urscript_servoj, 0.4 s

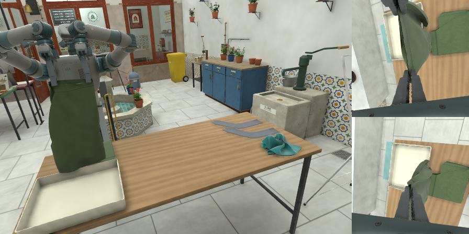R joints 118 17 -96 77 -81 89 -31, 724 -61 535, 33 0 -94, -94 1 -33, 6. L joints 113 21 -87 79 92 -94 -32, 725 93 529, 33 0 -94, -94 0 -33, 6. Torso joints 787. Base. Camera 1851 146 728, -87 31 -39, 36 93 -7
servoj([2.0677, 0.2940, -1.6805, 1.3365, -1.4142, 1.5446, -0.5333]) # right
rq_move(243) # right
servoj([1.9673, 0.3669, -1.5211, 1.3849, 1.6076, -1.6434, -0.5544]) # left
rq_move(243) # left
set_torso([0.787])
set_base([0.000, 0.000, 0.0000])

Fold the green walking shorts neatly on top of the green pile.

servoj([2.0482, 0.2780, -1.6962, 1.2815, -1.4996, 1.4770, -0.5689]) # right
rq_move(241) # right
servoj([1.9496, 0.3403, -1.5319, 1.3160, 1.5181, -1.5822, -0.6033]) # left
rq_move(242) # left
set_base([0.000, 0.000, -0.0001])
